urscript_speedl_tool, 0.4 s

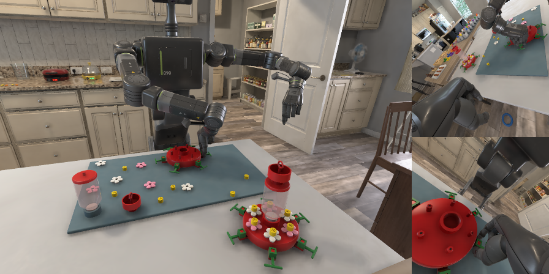R -5 425 827, 0 100 0, -26 0 96, 7, tips 15 30 124, 16 60 126, 7 44 65, -10 41 57, -22 41 52. L 350 298 897, -1 100 0, 46 1 89, 16, tips 15 -25 125, 15 -69 125, 6 -43 74, -10 -41 65, -22 -39 60. Base. Camera 462, 1 39 92, 100 -2 0

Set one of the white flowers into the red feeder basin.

speedl(in_tool([0.000, 0.000, 0.000, 0.00, 0.00, 0.00]), a=5) # right
rq_move(211) # right
set_thumb([-0.001, -0.010, 0.000]) # right
set_index([-0.002, 0.023, 0.000]) # right
set_middle([0.000, 0.000, 0.007]) # right
set_ring([0.001, -0.003, 0.009]) # right
set_little([0.002, -0.005, 0.006]) # right
speedl(in_tool([0.000, 0.000, 0.000, 0.00, 0.00, 0.00]), a=5) # left
rq_move(212) # left
set_thumb([0.000, 0.000, 0.000]) # left
set_index([0.000, 0.000, 0.000]) # left
set_middle([0.000, 0.000, 0.000]) # left
set_ring([0.000, 0.000, 0.000]) # left
set_little([0.000, 0.000, 0.000]) # left
set_base([0.000, 0.000, 0.000])
